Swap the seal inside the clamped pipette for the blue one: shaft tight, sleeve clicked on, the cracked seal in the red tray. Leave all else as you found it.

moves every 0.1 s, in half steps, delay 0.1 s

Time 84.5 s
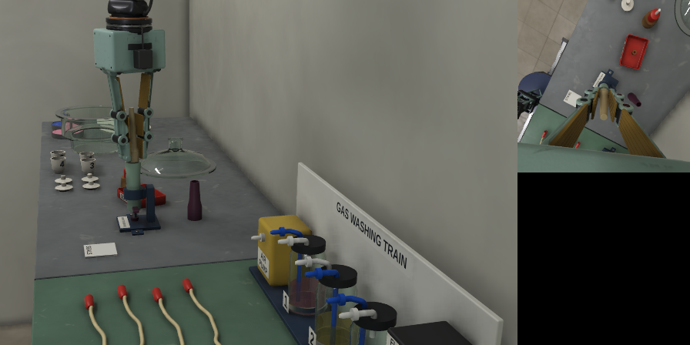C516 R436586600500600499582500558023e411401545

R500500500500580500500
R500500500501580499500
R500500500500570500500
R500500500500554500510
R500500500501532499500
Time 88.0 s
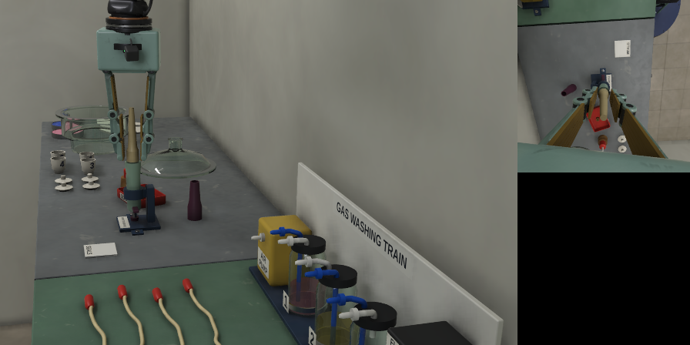C516 R436586600500600500401500484034e411400545

R500500500500420500500
R500500500500420500500
R500500500500420500500
R500500500501420499500
R500500500501420499500
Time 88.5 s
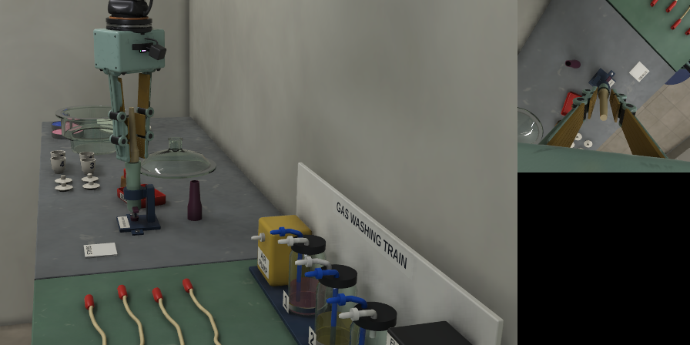C516 R436586600500600500440500420034e411400545

R500498500500420500500
R500500500500422500500
R500500500500422500500
R500500500500424500500
R500500500500436500500
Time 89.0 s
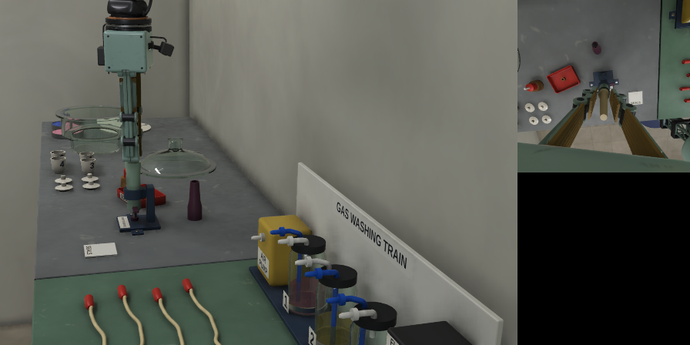C516 R436586600500600500511500401034e410400545

R501500499500456500500
R500500500500478500500
hold
hold
R500500500500500500467
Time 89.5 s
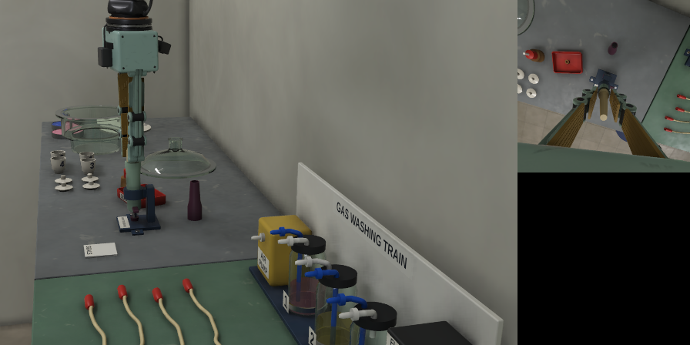C516 R436586600500600500545500411034e410400545

hold
hold
hold
hold
hold
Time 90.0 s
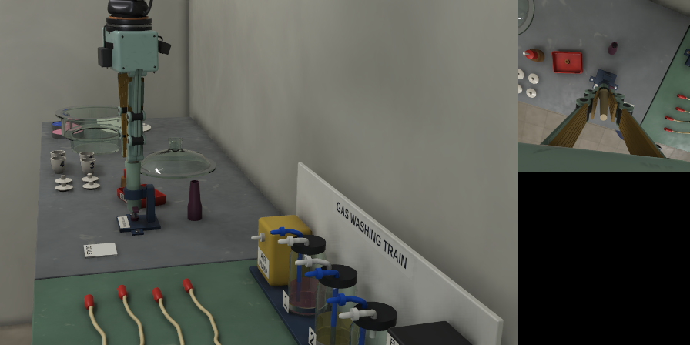C516 R436586600500600500545500411024e411400545

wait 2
R500500500500518500500
R500500500500538500500
R500500500500558500500
R500500500500572500500
R500500500500578500500
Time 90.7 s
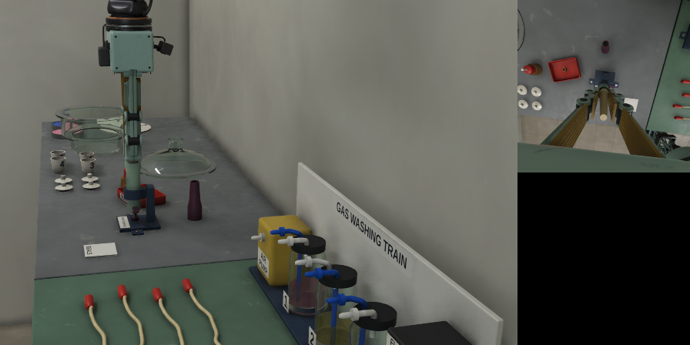C516 R436586600500600500521500402024e410400545

R500500500500578500500
R500500500500578500500
R500500500500578500500
R500500500500580500500
R500500500500580500500
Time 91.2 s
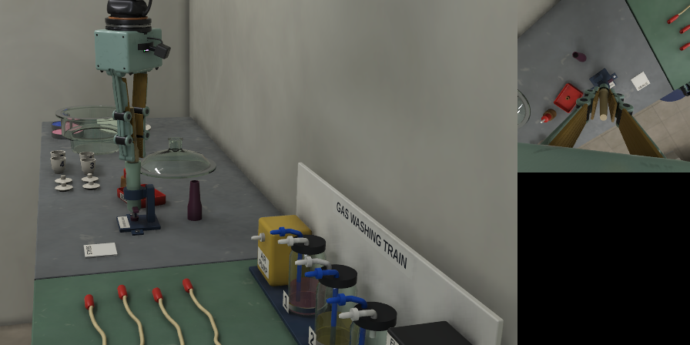C516 R436586600500600500449500414024e410400545

R500500500500578500500
R500500500500578500500
R500500500500580500500
R500500500500580500500
R500500500501578501500
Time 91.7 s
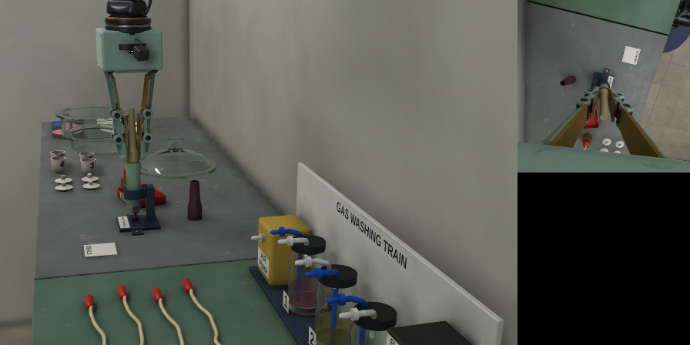C516 R436586600501600500404500473024e410400545

R500500500500578500500
R500500500500578500500
R500500500500578500500
R500500500501580501500
R500500500500580500500
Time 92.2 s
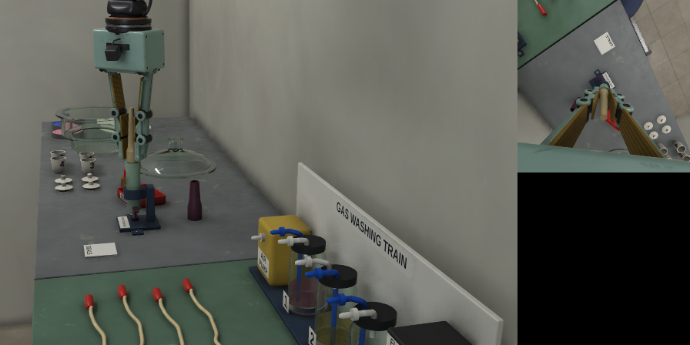C516 R436586600500600500411500545024e410400545

R500500500500578500500
R500500500501578501500
R500500500501580501500
R500500500500580500500
R500500500500578500500
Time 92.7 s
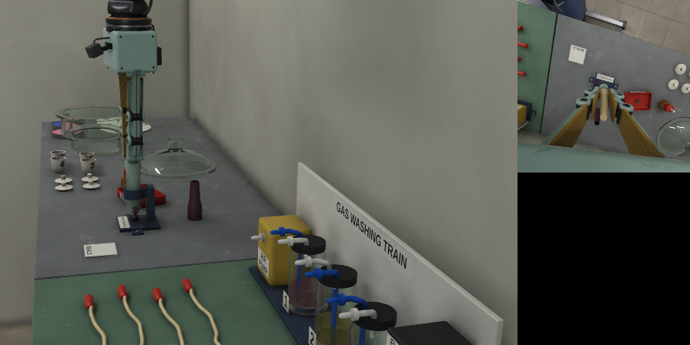C516 R436586600500600500466500594024e410400545

R500500500500578500500
R500500500500578500500
R500500500500578500500
R500500500500580500500
R500500500500580500500
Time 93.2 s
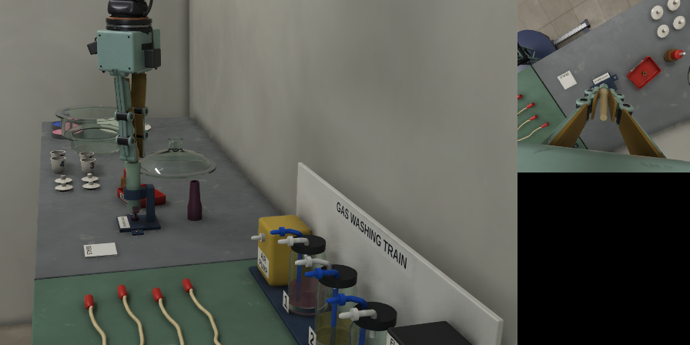C516 R436586600500600500539500592024e410401545

R500500500500578500500
R500500500500578500500
R500500500500574500500
R500500500500562500500
R500500500500544500510
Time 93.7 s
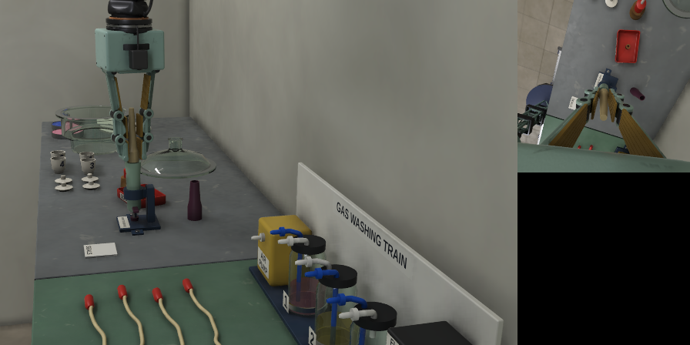C516 R436586600500600500591500542024e411401545

R500500500500522500500
hold
hold
R500500500500494500500
R500500500500478500500
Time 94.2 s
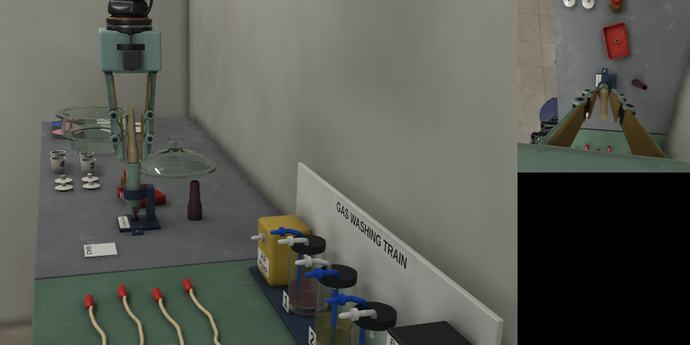C516 R436586600500600500598500522034e411401545

R500500500500458500500
R500500500500438500500
R500500500500424500500
R500500500500420500500
R500500500500420500500
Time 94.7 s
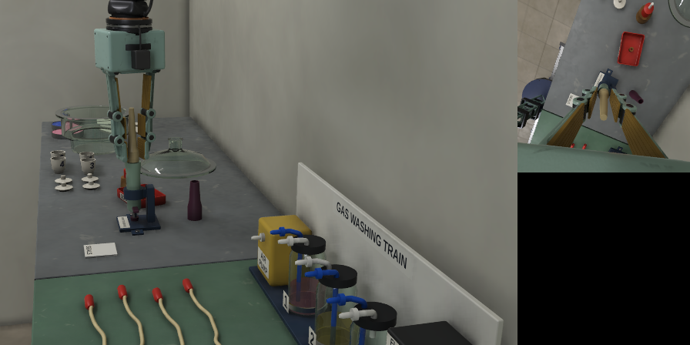C516 R436586600500600500578500562034e411401545

R500500500500422500500
R500500500500422500500
R500500500500420500500
R500500500500420500500
R500500500500422500500
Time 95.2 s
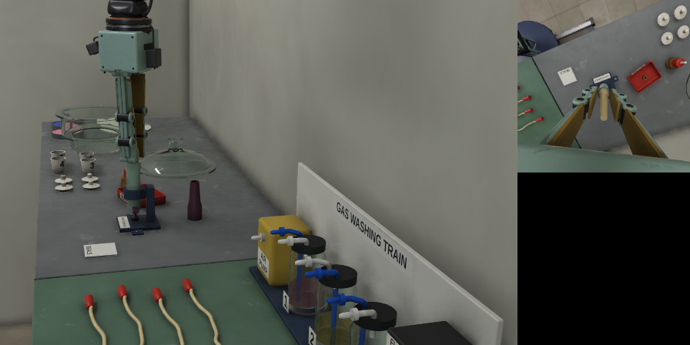C516 R436586600500600500514500599034e410400545

R500500500500422500500
R500500500500420500500
R500500500500420500500
R500500500500420500500
R500500500500422500500
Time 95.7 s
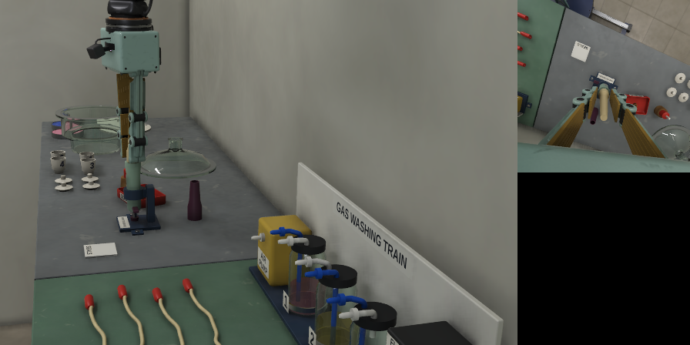C516 R436586600500600500443500582034e410400545

R500500500500422500500
R500500500500420500500
R500500500500420500500
R500500500500422500500
R500500500500422500500
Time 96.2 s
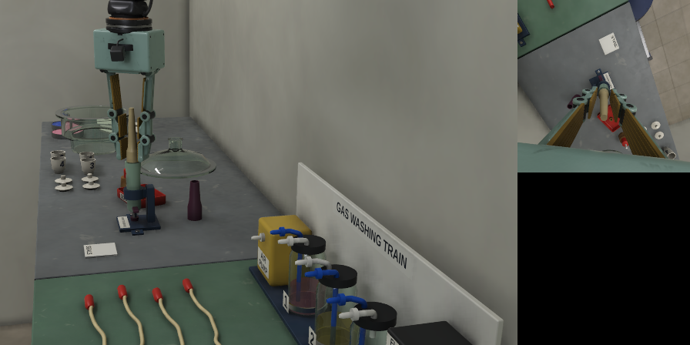C516 R436586600500600500402500520034e411400545

R500500500500420500500
R500500500500420500500
R500500500500422500500
R500500500500422500500
R500500500500420500500
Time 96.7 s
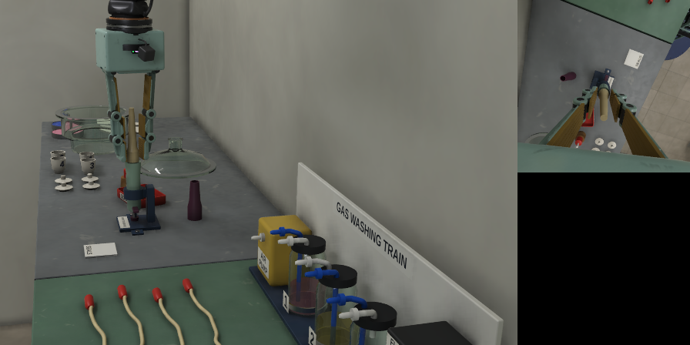C516 R436586600500600500415500448034e411400545

R500500500500420500500
R500500500501420499500
R500500500501422499500
R500500500500422500500
R500500500500422500500
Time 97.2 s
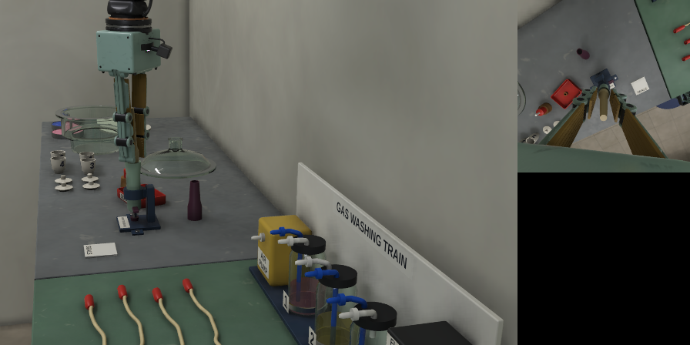C516 R436586600500600500474500403034e410400545

R500500500500420500500
R500498500500428500500
R500500500500442500500
R500500500500460500500
hold
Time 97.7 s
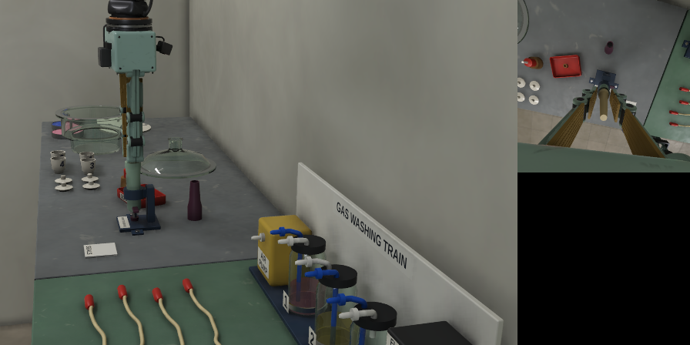C516 R436586600500600500541500409034e411400545

hold
hold
R500500500500500500466
hold
hold
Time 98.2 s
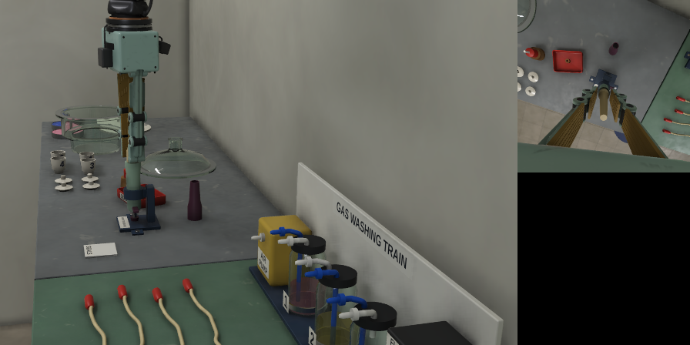C516 R436586600500600500548500412033e411400545

hold
hold
hold
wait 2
R500500500500518500500
R500500500500538500500
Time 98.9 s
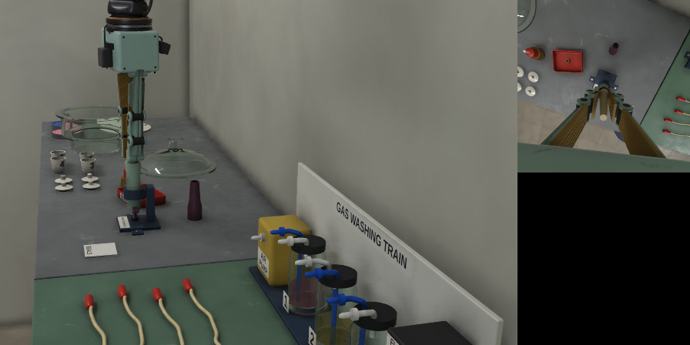C516 R436586600500600500548500412023e411400545

R500500500500558500500
R500500500500574500500
R500500500500580500500
R500500500500582500500
R500500500500582500500
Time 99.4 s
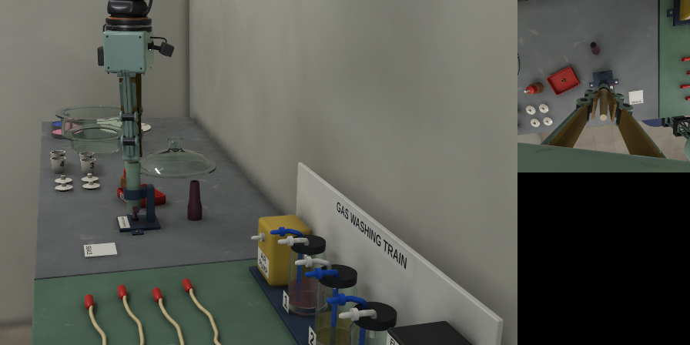C516 R436586600500600500493500400023e410400545

R500500500500582500500
R500500500500582500500
R500500500500582500500
R500500500500580500500
R500500500500582500500
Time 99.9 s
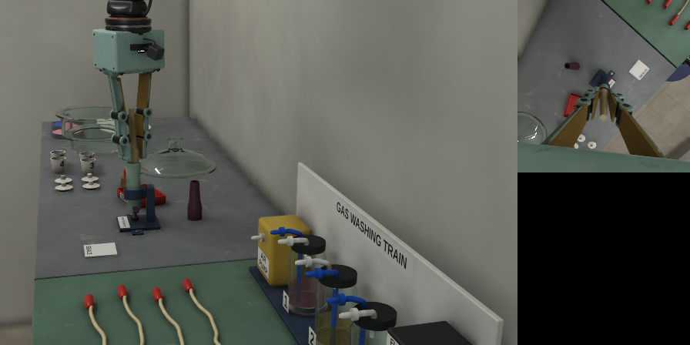C516 R436586600500600500425500434023e410400545

R500500500500582500500
R500500500501582501500
R500500500500582500500
R500500500500582500500
R500500500501582501500
